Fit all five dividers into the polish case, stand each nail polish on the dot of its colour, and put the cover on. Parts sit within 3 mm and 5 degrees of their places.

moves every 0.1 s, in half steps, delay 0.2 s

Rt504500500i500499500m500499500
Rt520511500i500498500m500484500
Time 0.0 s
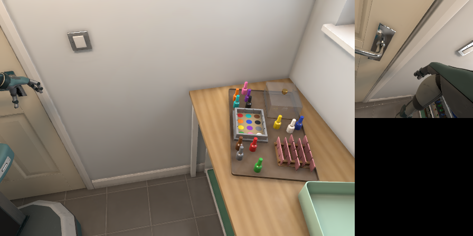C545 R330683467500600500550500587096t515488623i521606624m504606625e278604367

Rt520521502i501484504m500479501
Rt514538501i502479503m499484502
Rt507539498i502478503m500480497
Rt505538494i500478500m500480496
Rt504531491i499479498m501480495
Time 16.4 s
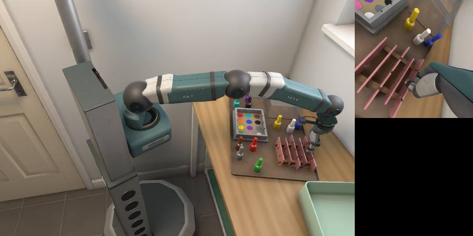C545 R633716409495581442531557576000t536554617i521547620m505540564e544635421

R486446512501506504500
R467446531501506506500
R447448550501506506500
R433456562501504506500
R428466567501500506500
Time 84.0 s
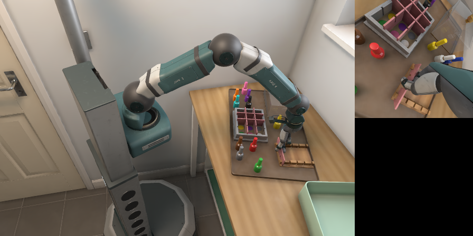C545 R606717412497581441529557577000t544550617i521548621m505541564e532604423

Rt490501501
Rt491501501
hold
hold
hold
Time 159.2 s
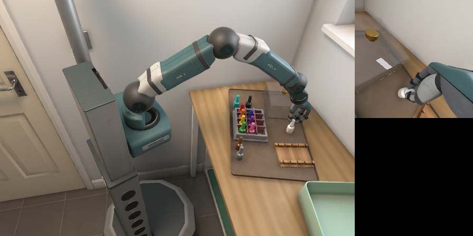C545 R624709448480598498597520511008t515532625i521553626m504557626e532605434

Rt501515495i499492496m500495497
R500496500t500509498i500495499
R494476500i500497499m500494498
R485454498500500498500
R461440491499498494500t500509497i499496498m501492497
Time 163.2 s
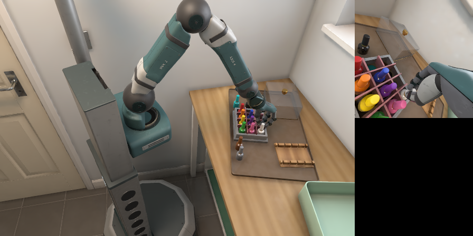C545 R586706441498600493598504519014t515531624i522556624m503564626e508581431

hold
Rm500499500
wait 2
R499480504t500494501i500506501m500506500
R495460514500498502500
R484460543503494503500i500505500
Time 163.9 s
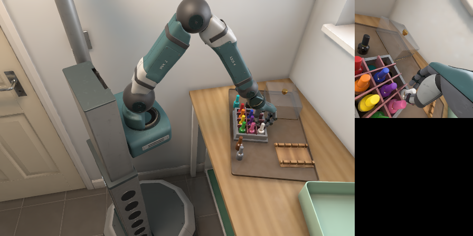C545 R586705441498600493598504519022t515528624i521566625m504566625e507580431

R475476574503488503500
R469488592503484503500
R468494597503482503500
R465498597501480504500
R467502599501480504500
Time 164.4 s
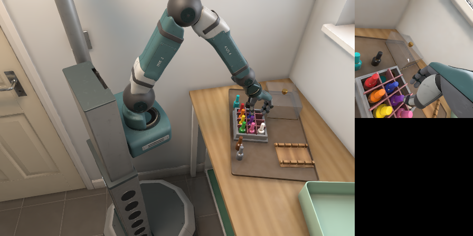C545 R581698457496600494596506528034t515523625i521572625m504572625e500577436

R467506599501482504500
R467510597503482505500
R467514591501484504500
R473516581501486504500
R481518556501492504500
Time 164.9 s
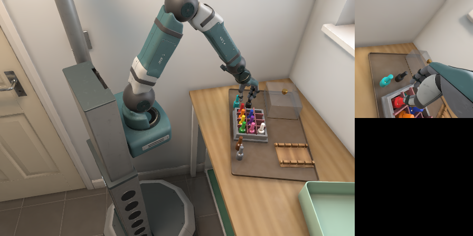C545 R572700481493600494589509544034t515523625i521572625m504572625e500578445

R489516532
R494510516502500501500
hold
hold
R500500500
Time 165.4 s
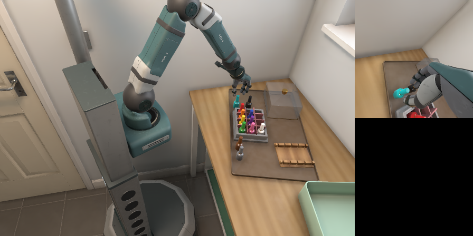C545 R569703491491599495587510549034t515523625i521572625m504572625e501580449

R500502500
hold
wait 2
R498508500t500508500i500495500m500495500
R497516503
R499522502t500507500i500495500m500495500
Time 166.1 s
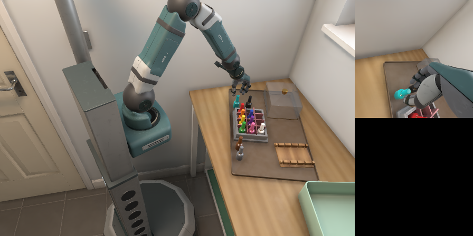C545 R569704492491599495587510549033t515523625i521571625m504571625e502580449

R500524500t500506500i500495500m500495500
R500518500t500505500i500495500m500495500
R500510500t500506500i500495500m500495500
R500504500t500506500i500495500m500494500
Rt500506500i500495500m500494500
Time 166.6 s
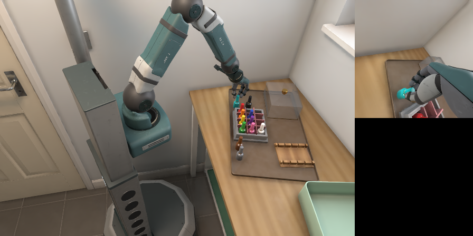C545 R569709492491599495587510549014t515534625i521563625m504563626e505583451

Rt500501499i500495500m500500499
Ri500495500
Rt500503499i500498500m500498499
Rt500511497i500497498m500495499
Rt501516496i499495498m500494499
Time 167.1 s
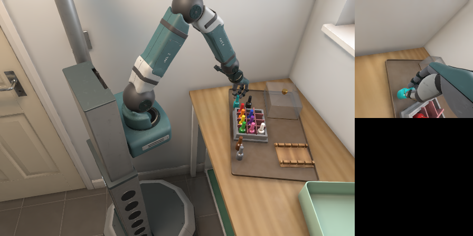C545 R569709492491599495587510549008t515536625i521556626m504561625e505583451

Ri499494498m501494498
R500496498m501493497
R501474496m501492497
R505444488500500498500
R514422472499504496500
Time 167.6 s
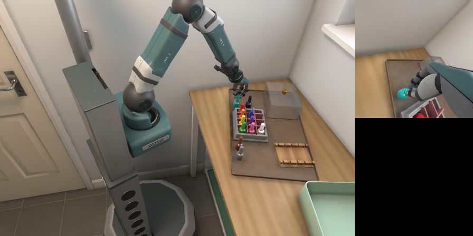C545 R569708492491599495587510549004t516539625i521556625m504561626e503582450

R522414455501508496500
R533420440501514496500i500494497
R538438431499516496500t500514495i500493497m500491496
R539480433499514496500t501516494i499493497
R533518442499510494500t501517494m501490496
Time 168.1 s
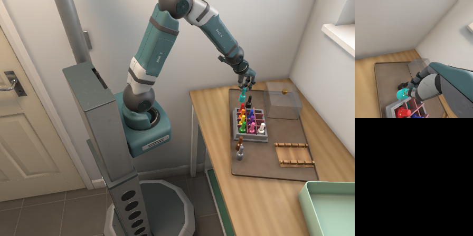C545 R574689482494600496590507543003t516539625i521555625m504561626e493574440

R521536462499506496500
R508534482t500511496i500498499m501491496
R500520494
R500508498
Rt499511496
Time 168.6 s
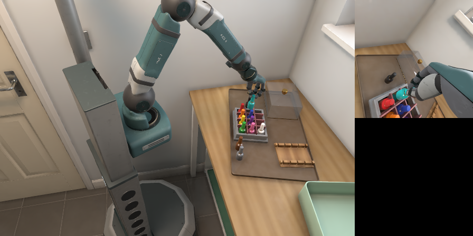C545 R580693472497600496593505537002t516540625i521554624m503561626e498576439

hold
R500500500500498498500
R500502502498494499500
R499508502493490498500
R499526502493488498500t499512496i499497499m501490496
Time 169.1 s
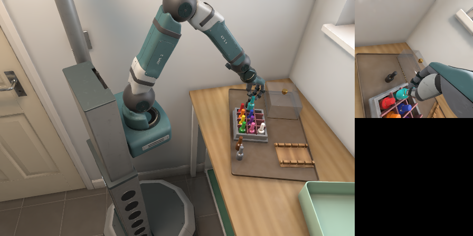C545 R580694472498600495592504538002t516540625i521554624m503561626e498576439

R498542500496492499500
R500548500498496499500i500496499
R500542500i500496499m501489495
R500530500500500500500
R500518500
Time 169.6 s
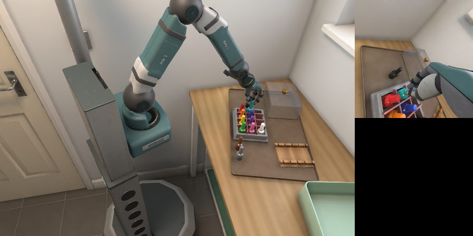C545 R580703472499600491590504544002t516540625i521554624m503561626e504580442

Rt499513495
hold
Rt499514495
hold
Rt499511496m501492496
Rt500504499i500499500m500497499
Rt500499500i500501500m500501500
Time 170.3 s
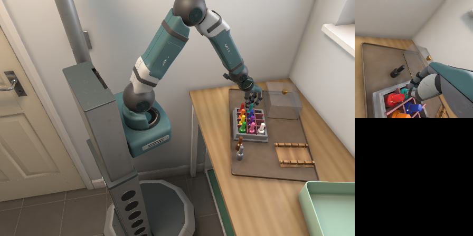C545 R579706472499600491590505544002t516540625i521554624m503561626e506581442

Rt500497500i500503500m500503500
R500502500t500495500i500505500m500505500
Rt500488499i500512500m501508499
Rt499490500i500509501m501504499
Rt499494500i500505501m501499499
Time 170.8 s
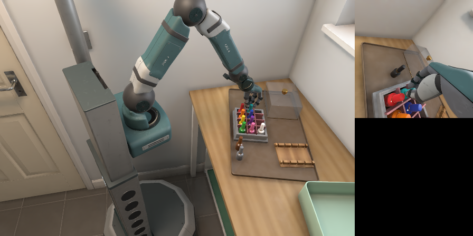C545 R579706472499600491590505544014t516534625i521560625m503567626e506581443

hold
Rm500497500
hold
hold
R499478496500502500500t500494500i500507500m500506500
R495458489500504502500
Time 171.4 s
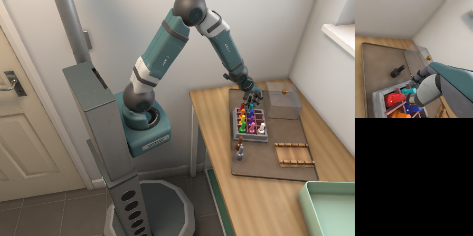C545 R579706472499600491590505544022t515528625i521565626m504566625e506581443

R485456458502512501500
R476468428503520503500
R471482408501524504500
R468492405501524504500
R468498403501524504500
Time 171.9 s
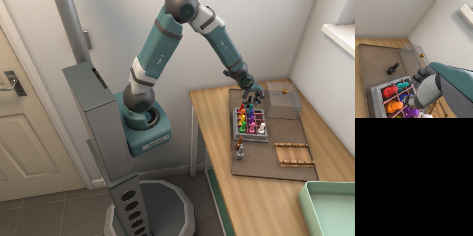C545 R576697462497600493594506534034t515522625i521572626m504572625e497575436

R469502402501526504500
R471504400500528502500
R469506401500528502500
R468510399500528502500
R469512401501530504500
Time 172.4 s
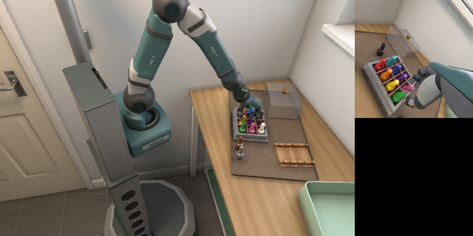C545 R567697438493600496599507512035t515522625i521572626m504572625e490571428

R472518406503530503500
R475520418502526501500
R484518442500518502500
R489516466500512502500
R496510483500506502500
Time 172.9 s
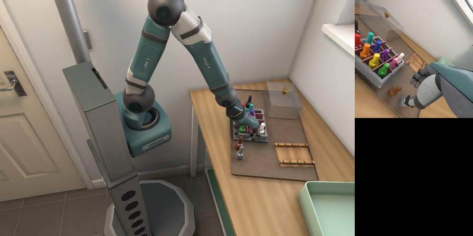C545 R560701416491600501599509487035t515522625i521572626m504572625e490571422

R498506490
hold
hold
hold
hold
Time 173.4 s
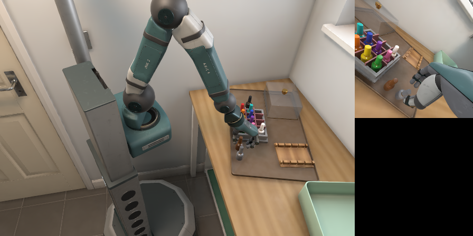C545 R559703413490599502598511483035t515522625i521572626m504572625e491572421

hold
R501508498500502500500t500507500i500494500m500495500
R501516496
R499522496t500507500i500494500m500495500
R500524498t500506500i500494500m500495500
R500518500t500505500i500494500m500495500
R500510500t500505500i500494500m500495500
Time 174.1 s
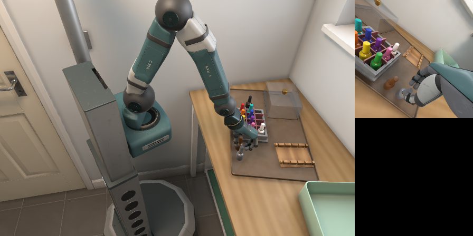C545 R559707412489599502598511482020t515530625i521564626m504565625e495574420

R500504500t500505500i500494500m500494500
Rt500506500i500494500m500494500
Rt500504500i500493500m500494500
Rt500505498i499497499m500499499
Rt501511496i499494497m501498498
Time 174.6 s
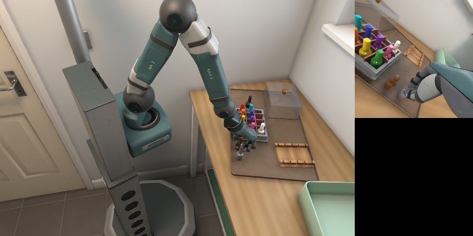C545 R559709412490599502598510482008t515535626i522557627m504558626e497574420

Rt502517493i499492495m501496497
Rt502517494i499490496m501494497
Rt501510497i499493498m500495498
R500496500i499493498
R500474502
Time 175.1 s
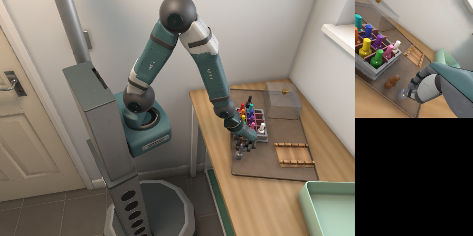C545 R559709412490599502598511482006t515537624i521556626m504559626e497574420

R503446505500498498500
R508420516500494498500
R517408527500490498500
R531412542500486498500t501512496i500492497
R541424556500482498500t501514495i500491496m501494497
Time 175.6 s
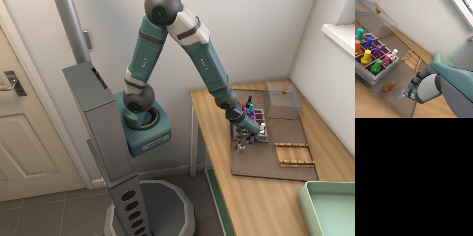C545 R561694415491600501599509486006t515537624i521556626m504559626e483569423

R550440568500480498500t502515495i499490496
R556454577500478498500i499492497
R560472582500478498500m500493497
R560490584499478496500
R560512584499480496500
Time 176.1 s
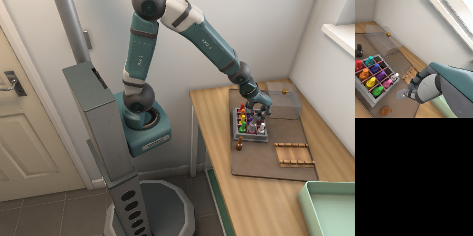C545 R574679432492600498600508504005t515538624i522555625m504560626e481568426

R555530581499482496500
R544550567499484496500
R531562548501490496500
R515554527501494496500
R505538513
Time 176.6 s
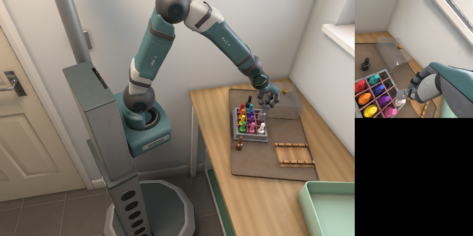C545 R587688449495600496598505519004t515538624i522555625m504559625e497574432

R499520504t502511496i499494497
Rt502509497i499495498m501494497
hold
Rt501509497
R500504500
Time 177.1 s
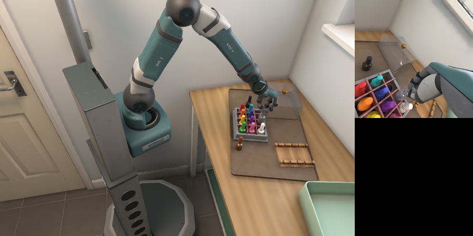C545 R587693451497600496598504521005t515537624i521555625m504559625e501576433

R500520500502502501500
R500538498502504501500
R501548498
R500548500
R500536500
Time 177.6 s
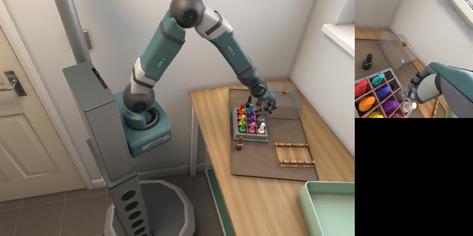C545 R587700451496600497598504519005t515537624i521555625m504559625e505579433

R500522500
hold
R500502500
hold
hold
